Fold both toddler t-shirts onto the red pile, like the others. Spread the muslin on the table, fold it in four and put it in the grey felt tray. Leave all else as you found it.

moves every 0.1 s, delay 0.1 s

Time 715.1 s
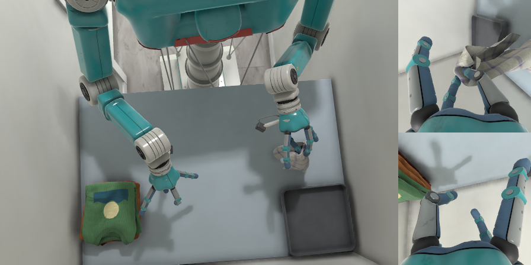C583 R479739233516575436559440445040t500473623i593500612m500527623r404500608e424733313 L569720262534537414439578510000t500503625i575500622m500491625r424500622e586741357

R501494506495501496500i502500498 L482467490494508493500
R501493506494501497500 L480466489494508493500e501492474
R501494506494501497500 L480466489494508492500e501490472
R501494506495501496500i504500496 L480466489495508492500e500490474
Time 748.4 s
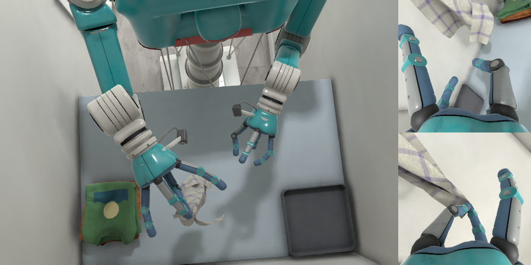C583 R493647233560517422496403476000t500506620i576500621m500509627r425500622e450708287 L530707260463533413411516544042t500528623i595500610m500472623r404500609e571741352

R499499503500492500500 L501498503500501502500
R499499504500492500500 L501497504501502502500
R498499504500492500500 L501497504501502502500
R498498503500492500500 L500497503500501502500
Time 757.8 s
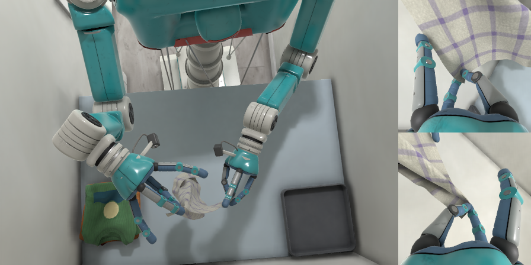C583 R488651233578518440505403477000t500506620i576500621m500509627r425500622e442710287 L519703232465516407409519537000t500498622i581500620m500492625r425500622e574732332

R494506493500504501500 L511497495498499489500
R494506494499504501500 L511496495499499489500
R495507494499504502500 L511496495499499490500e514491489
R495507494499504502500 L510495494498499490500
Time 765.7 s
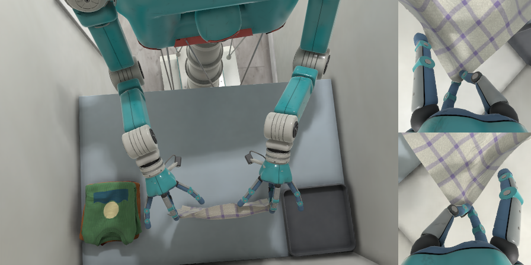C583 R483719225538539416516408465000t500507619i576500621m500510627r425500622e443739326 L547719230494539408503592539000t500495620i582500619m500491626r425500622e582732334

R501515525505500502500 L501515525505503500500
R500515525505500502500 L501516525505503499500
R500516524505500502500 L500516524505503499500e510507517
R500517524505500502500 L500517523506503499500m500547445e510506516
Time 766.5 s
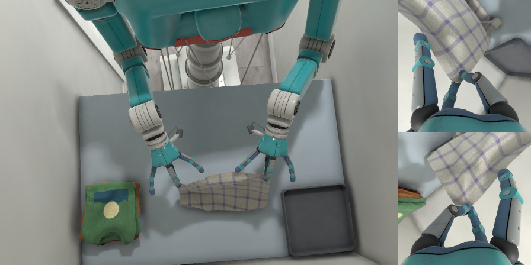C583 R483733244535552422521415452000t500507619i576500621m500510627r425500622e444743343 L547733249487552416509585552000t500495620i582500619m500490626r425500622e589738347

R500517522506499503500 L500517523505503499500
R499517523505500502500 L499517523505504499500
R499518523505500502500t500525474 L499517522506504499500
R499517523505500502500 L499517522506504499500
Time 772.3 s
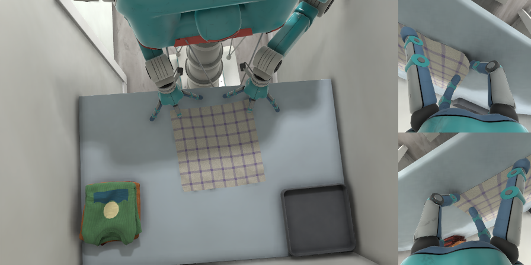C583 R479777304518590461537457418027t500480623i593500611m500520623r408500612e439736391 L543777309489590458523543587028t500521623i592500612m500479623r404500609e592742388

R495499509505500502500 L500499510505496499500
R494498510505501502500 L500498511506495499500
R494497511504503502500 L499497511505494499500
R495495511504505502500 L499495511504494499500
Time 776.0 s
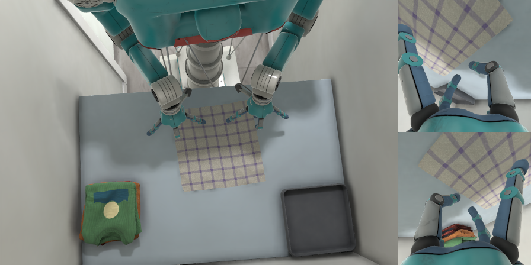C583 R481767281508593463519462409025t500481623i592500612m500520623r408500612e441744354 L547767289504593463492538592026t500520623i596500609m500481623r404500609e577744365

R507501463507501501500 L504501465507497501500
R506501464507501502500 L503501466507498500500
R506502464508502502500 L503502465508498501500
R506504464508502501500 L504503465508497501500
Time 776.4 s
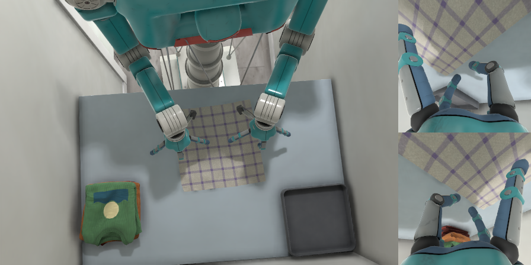C583 R484768267505596472518472406025t500481623i592500612m500520623r408500612e447743340 L549768275503596472489528595026t500520623i596500609m500481623r404500608e574741353

R506504465508502501500 L504504466508497501500
R505505466508501502500 L504506467508498501500
R505507467509501502500 L505507468509499501500
R504511470509501502500 L506510470509499501500
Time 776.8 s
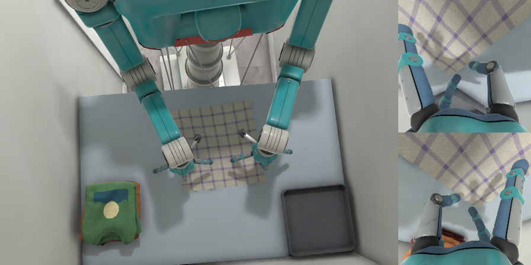C583 R486770252503599485516485403025t500481623i592500612m500520623r408500612e453736322 L550770260502599484484516598026t500520623i596500609m500481623r404500608e572734336

R504513474509500501500 L505513474509500501500
R503512481507500501500 L503512482507500501500
R501508489505500501500 L502508489505500501500
R500503496 L502503496
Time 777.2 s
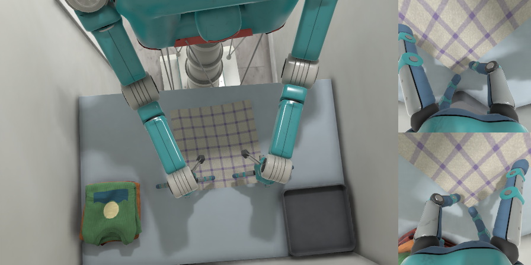C583 R488776240500600499516499401025t500481623i592500612m500520623r408500612e457725305 L552776249500600499484501599026t500520623i596500609m500481623r404500608e570721319

hold
L500499501
R500499501
hold
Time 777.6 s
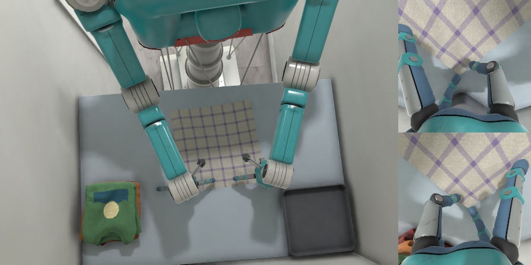C583 R488777239500600500516500401025t500481623i592500612m500520623r408500612e457725304 L552777248500600500484500599026t500520623i596500609m500481623r404500608e570721318

L500499501
R501500501 L500501502
R501503500 L499503502
R501504500 L499504502
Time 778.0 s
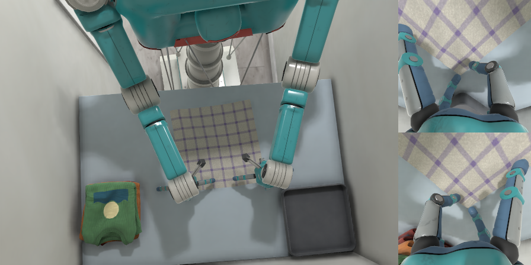C583 R489777239500600500516500401025t500481623i592500612m500520623r408500612e457724304 L552777248500600500484500599026t500520623i596500609m500481623r404500608e570721319

R501503500 L499503502
R500501500
hold
hold
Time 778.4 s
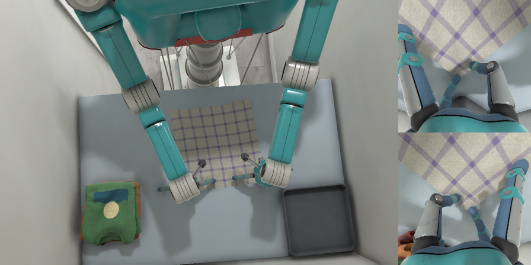C583 R489779238500600500516500401025t500481623i592500612m500520623r408500612e457724304 L552779248500600500484500599026t500520623i596500609m500481623r404500608e569721319

R500499501
hold
L500499501
hold
R500498502
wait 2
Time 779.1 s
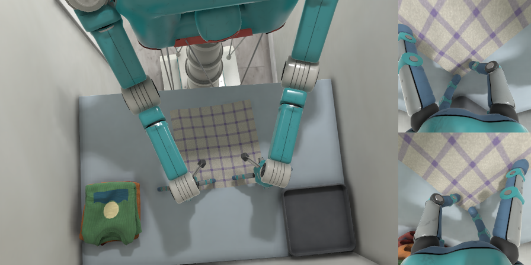C583 R489779239500600500516500401025t500481623i592500612m500520623r408500612e457724304 L552779248500600500484500599026t500520623i596500609m500481623r404500608e569721319

hold
R500500501
R500501501 L500500501
R500501501 L500501501
R500501500 L500502501
R500501500 L500502500
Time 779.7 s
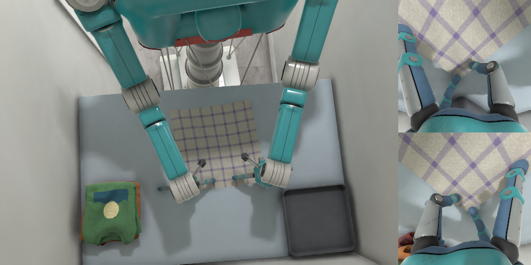C583 R489780239500600500516500401025t500481623i592500612m500520623r408500612e457724304 L552780249500600500484500599026t500520623i596500609m500481623r404500608e569721319

R500501501 L500502500
R500502501 L500502501
Rm500501500 L500501501
L500502501
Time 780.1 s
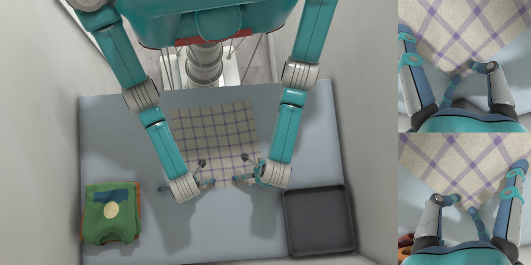C583 R489780239500600500516500401024t500481623i592500612m500519623r408500612e457724304 L552781248500600499484501599025t500519623i596500609m500481623r404500608e569721319

hold
Rt500499501m500502501
L500502501t500501501m500499501
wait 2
Lm500498501
R499502501t500504501m500497501 L500502502t500496500m500504500
R499502502t500505500 L500502503
R499502503t500505500m500496500 L500503503t500495500m500505500
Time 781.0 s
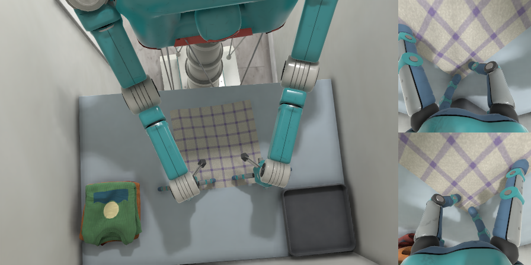C583 R489780239500600500516500401022t500483623i592500612m500518623r408500612e457724304 L552781248500600499484501599022t500517623i596500609m500482623r404500608e569721319

R499503504t500505500m500495500 L500503503t500496500m500504500
R499502504t500505500m500496500 L500502504t500497501m500504501
R499502503m500496500 L500502504t500497501m500503501
R500502503t500504500m500496500 L500502504t500497501m500504501
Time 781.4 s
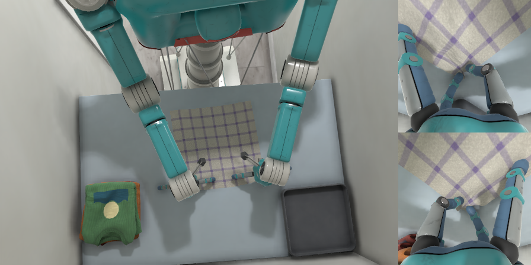C583 R489780240500600500516500401009t500490623i592500612m500513623r408500612e457725305 L552781250500600499484501599009t500511623i596500609m500489623r404500608e569722320

R499502504t500504500m500496500 L500503504t500496500m500504500
R499502504t500504501m500496501 L500503504t500496500m500504500
R499502503t500503501m500497501 L500503504t500496500m500504500
R499503503t500504501m500496501 Lt500497501m500504501
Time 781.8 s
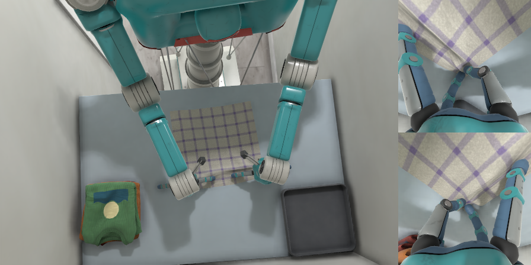C583 R489780241500600499516499401001t500495623i592500612m500509623r408500612e457726306 L552781250500600499484501599000t500506623i596500609m500493623r404500608e569723321

Rt500505500 Lt500496500m500499500
Rt500502499m500497499 Lt500494497m500510495
R499504502t500516489i502500498m500477485r497500498 L500503502t500480485i496500503m500529478r504500503
R499504502t500528477i500500499m500462466r499500500 Lt500471474i495500504m500541459r505500504
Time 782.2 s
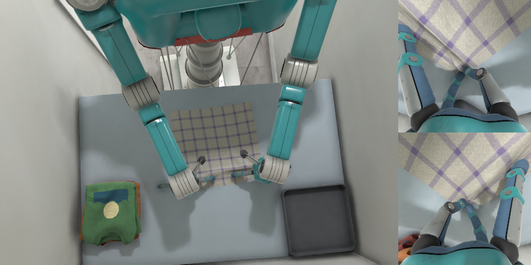C583 R489780241500600499516499401000t500496624i592500612m500508624r407500612e457726306 L552781251500600499484501599000t500505623i595500609m500492623r404500609e569723321

Rt500534467i497500502m500456450r503500502 Lt500468470i495500504m500543452r505500504
Ri496500503m500457451r506500505 Li495500504r505500504
Ri497500502r506500504 L501502501i495500504m500541453r505500504
Ri499500501m500458452r503500502 Lt500470471i494500504m500540454r505500504
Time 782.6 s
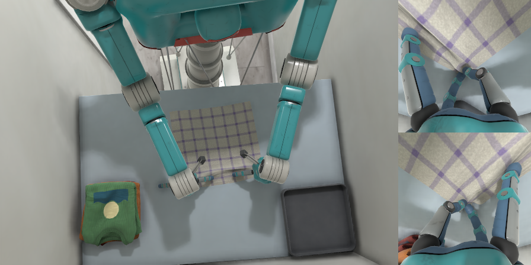C583 R489780241500600500516500401000t500497623i586500617m500507623r412500615e457726307 L551781251500600499484501599000t500503622i590500613m500495622r410500613e569723321

Rr502500501 Li494500504r506500504
Ri501500500r504500503 Li494500504r506500504
R499501501t500533469r505500503 L501500501i494500503r506500503
R499499502500500500500 L501498501i494500503r506500503
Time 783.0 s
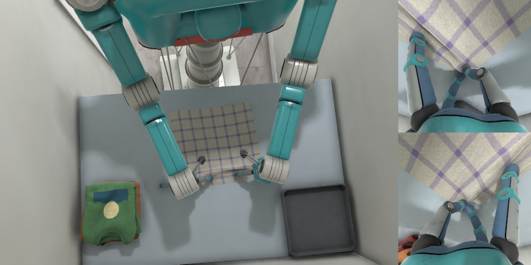C583 R489780241500600500516500401000t500497623i585500618m500507623r416500618e457726307 L551781251500600499484501599000t500503622i583500618m500495622r417500618e569724321

R499496503499500500500i499500501r501500500 L501494502499500499500i495500503r505500503
R499492504498500499500i498500501r501500500 L500490503497500499500i495500502r506500503
R499489504496500499500r502500501 L499487505496500500500i496500502
R499487505494500499500r504500502 L499485506495500499500r503500501
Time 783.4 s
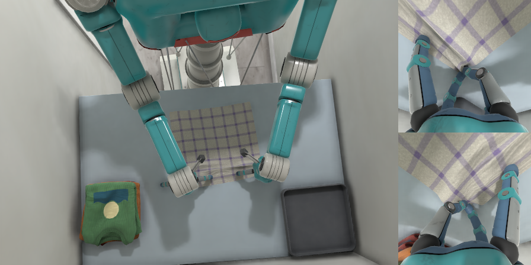C583 R488778242501600497516496401000t500499622i583500619m500507623r419500619e456729309 L552778252501600496484504599000t500503622i576500621m500495622r423500621e570726324

R499486506493500499500i498500501r504500502 L498485506494500499500
R499486507492500499500i497500501 L498485507492500499500
R499486508492500499500r502500501 L498486508492500499500
R499487508493500499500i497500501r502500501 L499488508493500499500
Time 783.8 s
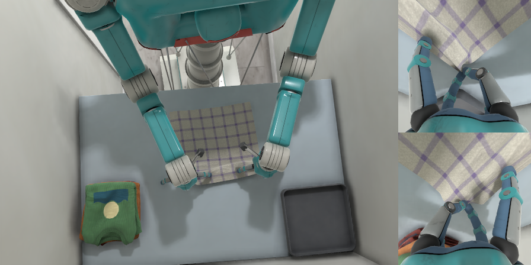C583 R488772245503599485516485402000t500499622i580500620m500507623r423500621e454733316 L551772254502599485484515598000t500503622i575500622m500495622r424500622e571731331

R499490507494500499500i496500502 L499490507494500499500
R499493505496500499500i496500502 L499493505496500499500
R499495503497500500500 L499495503497500499500
hold
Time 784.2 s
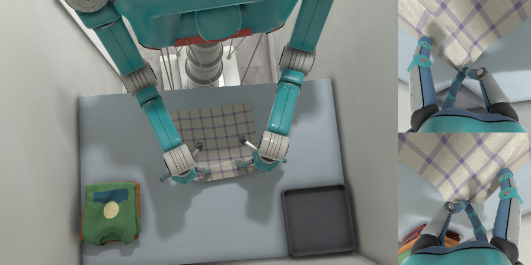C583 R488769247504598479516478404000t500499622i576500622m500507623r424500622e453735320 L551769256504598479484522596000t500503622i575500622m500495622r424500622e571733335

hold
R500498500
hold
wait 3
R500496503499500499500 L500496503499500500500
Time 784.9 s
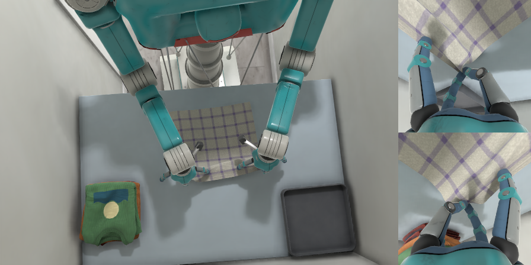C583 R488769247504598478516478404000t500499622i576500622m500507623r424500622e453735320 L551769256504598478484522596000t500503622i575500622m500495622r424500622e571733335

R499492505498500499500 L499492505498500500500
R499488508496500499500 L498488509496500499500
R498486511494500499500 L498486511494500499500
R498484514493500499500 L498485514493500499500
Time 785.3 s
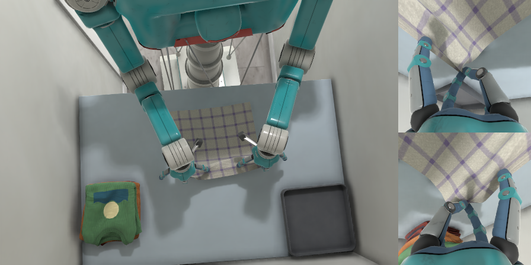C583 R487765249505596473515473405000t500499622i576500622m500507623r424500622e452737324 L550765259505596473485527595000t500503622i575500622m500495622r424500622e572735338

R498484516492500499500 L497485516492500499500
R498486517493500499500 L496486517493500499500
R497488518494500499500 L496488518494501499500
R496490519494500500500 L497490519495500500500
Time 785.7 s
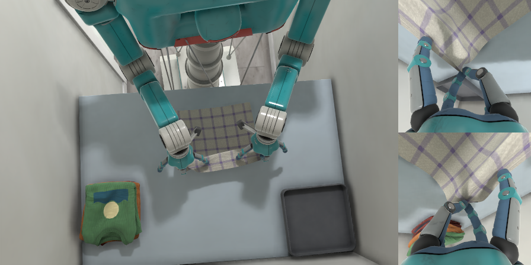C583 R486759256507593463515463408000t500499622i576500622m500507623r424500622e450740333 L549759266506593463486537592000t500503622i575500622m500495622r424500622e573739346

R497492520495500500500m500458452 L497492521495500500500m500539455
R497493521496500499500 L496493522495500499500
R496494521496500499500 L496494522496500499500
R496497521 L496496522
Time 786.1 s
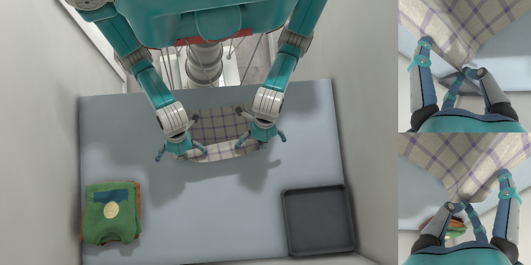C583 R485756264507590458514457411000t500499622i576500622m500507623r424500622e448742340 L548756274506590457486543589000t500503622i575500622m500495622r424500622e573741353

R497499520 L496499521
R497502520501500500500 L496502520
R497504520502500501500 L496504521501500500500
R496506520502500501500 L497506521502500500500
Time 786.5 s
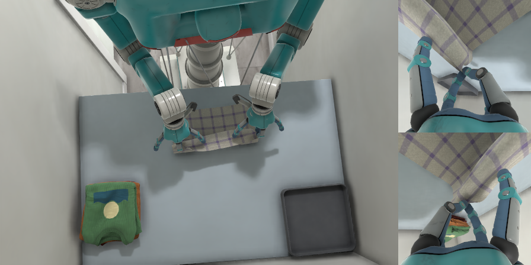C583 R483757273507590458514457411000t500499622i576500622m500507623r424500622e445744350 L546757284506590457486543589000t500503622i575500622m500495622r424500622e573743363

R496508519502500500500 L497508520503499500500
R497509518503500500500 L497509519503500501500
R497509517504500501500 L496509519503500501500
R497510517504500501500 L497511518504500500500
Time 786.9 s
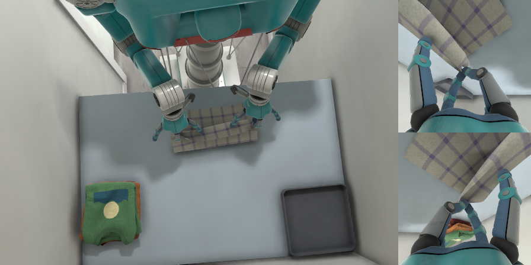C583 R482761280507592461515460409000t500499622i576500622m500507623r424500622e443744355 L544761291506592460485540590000t500503622i575500622m500495622r424500622e573744368

R497512516505500501500 L497512516505500501500
R498514515506500501500 L497514515506500501500
R498515514506500501500 L498515515506500501500
R498516513506500501500 L498516514506500501500
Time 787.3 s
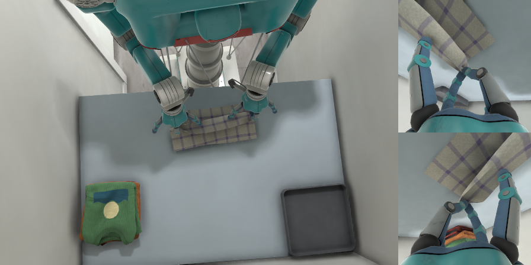C583 R480768288505595469515469406000t500499622i576500622m500507623r424500622e441744362 L543768299505595469485532594000t500503622i575500622m500495622r424500622e573745375

R498516512506500501500 L498515512507500501500
R498515510507500501500 L498515510507500501500
R498514508507500501500 L498514508506500501500
R499511506505500500500 L499510506505500501500
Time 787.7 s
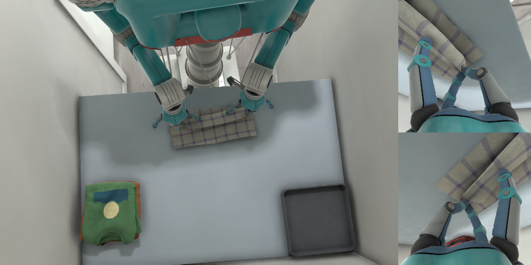C583 R480774292504597477516477404000t500500622i576500622m500507623r424500622e441744363 L542774304503597477485523596000t500503622i575500622m500495622r424500622e572745377

R500507504503500500500 L500507504504500501500
hold
L500500501
hold
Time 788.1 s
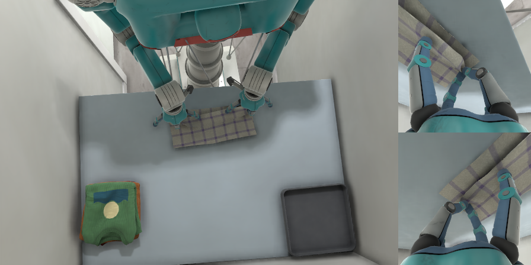C583 R479777293503598481516481403000t500500622i576500622m500507623r424500622e441744364 L542777305502598481485519597000t500503622i575500622m500495622r424500622e572745378

hold
R500499500
hold
R499499499
R499499499
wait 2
R500497500 L500497499499500499500
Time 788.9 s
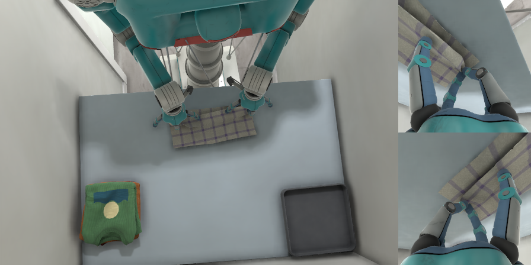C583 R479777293503598481516481403000t500500622i576500622m500507623r424500622e441744364 L542777305502598481485519597000t500503622i575500622m500495622r424500622e572745378

R501494499498500500500 L500494498498500499500
R501491497496500500500 L500491496496500499500
R501488496495500499500 L500488495495500499500e505500498
R501487495494500499500 L500486493494500499500
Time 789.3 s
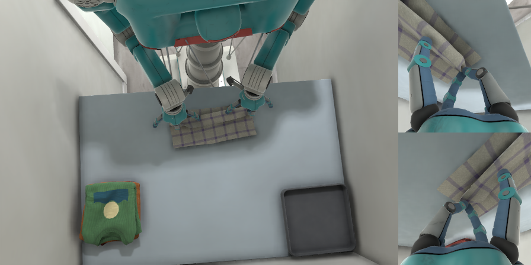C583 R480774292504597476516476404000t500500622i576500622m500507623r424500622e441744364 L542774304504597476485524596000t500503622i575500622m500495622r424500622e573745377

R501486494493500499500 L500486492493500499500
R501486493494500499500 L501486491493500499500
R501486492495500499500 L502486490495500499500
R502486491496500500500 L502486489496500499500
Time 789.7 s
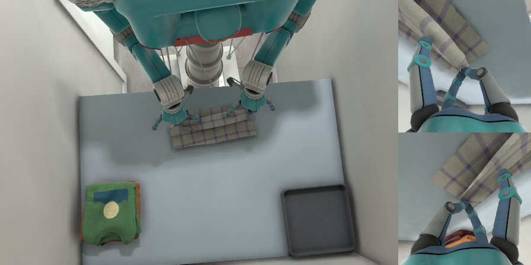C583 R480769289505595469515468406000t500500622i576500622m500507623r424500622e441744364 L542769300505595468485533593000t500503622i575500622m500495622r424500622e573745376

R502486491496500500500 L502486488496500499500
R502488491495500499500 L502488487495500499500
R501491491495500499500 L502490487496499499500
R501493490 L503493485497499500500
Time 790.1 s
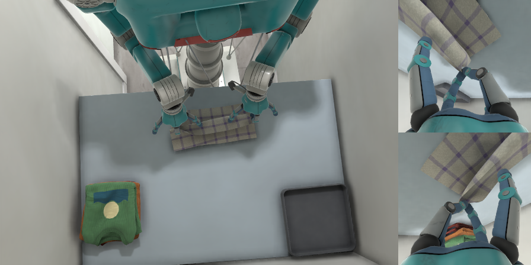C583 R481763284506592462515461409000t500499622i576500622m500507623r424500622e441744360 L544763294507592462485539591000t500503622i575500622m500495622r424500622e573744371

R502495489498500500500 L503496483498500500500
R502497490 L503497483
R501499492 L502498486
R501501497502500500500 L501501493501500500500
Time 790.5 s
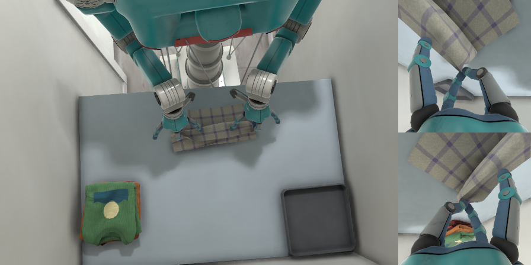C583 R482762280506592460515460410000t500499622i576500622m500507623r424500622e443744357 L545762287507591460485540590000t500503622i575500622m500495622r424500622e573744365

R500504502504500500500 L500505501503500500500
R499509507504500501500 L499509508505500501500
R498514511505500501500 L499513511505500501500
R497515512505500501500 L498515511505500501500
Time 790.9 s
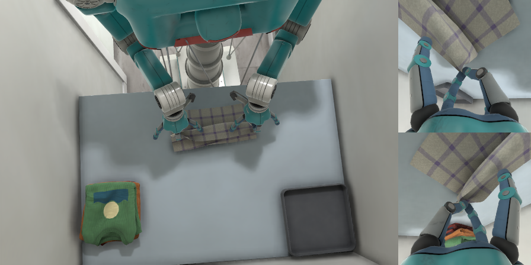C583 R481767283505594466515466407000t500500622i576500622m500507623r424500622e443744358 L545766289506594466485535593000t500503622i575500622m500495622r424500622e573744366

R498515511505501501500 L498515511505500501500
R499514510506500501500 L498514509506500501500
R499513509507500500500 L499513508507500501500
R498512508506500501500 L499512507506500501500
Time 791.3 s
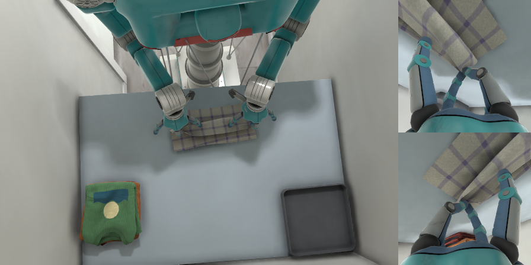C583 R481773287504597475515475405000t500500622i576500622m500507623r424500622e443744360 L544773293504597474485526595000t500503622i575500622m500495622r424500622e572744368

R498510507505500501500 L499510507505500501500
R499507506505500501500 L499507505504500501500
R499505503 L499505503503500500500
R500502501501500500500 L500502501502500500500
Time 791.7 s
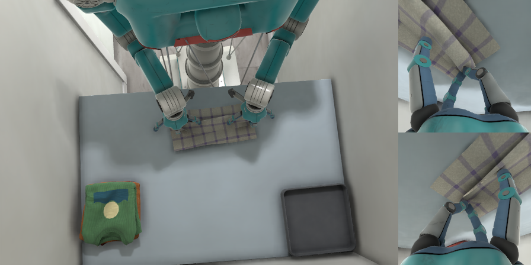C583 R480777289503598481516481403000t500500622i576500622m500507624r424500622e443744360 L543777295504598481484520597000t500503622i575500622m500495622r424500622e571744369

hold
hold
hold
R500497500 L500496500499500500500
R499495500499500500500 L500493500498500500500
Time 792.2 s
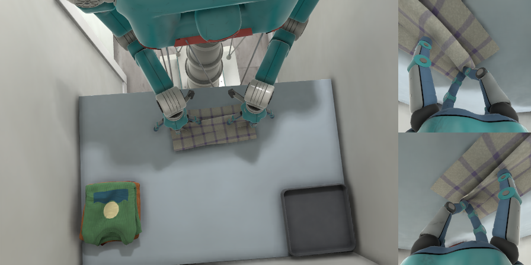C583 R480778289503598481516481403000t500500622i576500622m500507624r424500622e443744360 L543777295503598481484519597000t500503622i575500622m500495622r424500622e571744369

R500492500498500500500 L500489499496500499500
R500491500497500499500 L500486498494500499500
R500490499496500499500 L501484497493500499500
R500489498495500499500 L501484495493500499500
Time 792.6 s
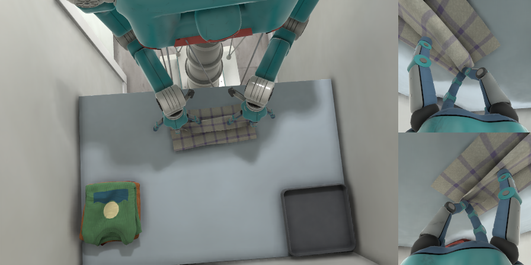C583 R480775289504598479516478404000t500500622i576500622m500507624r424500622e443744361 L543773294504597476485525596000t500503622i575500622m500495622r424500622e572744369

R500489497496500499500 L501484493494500499500
R500490497497500500500 L502483491495500499500
R501490495497500500500 L502484489495500499500
R501491495496500500500 L502486487495500499500
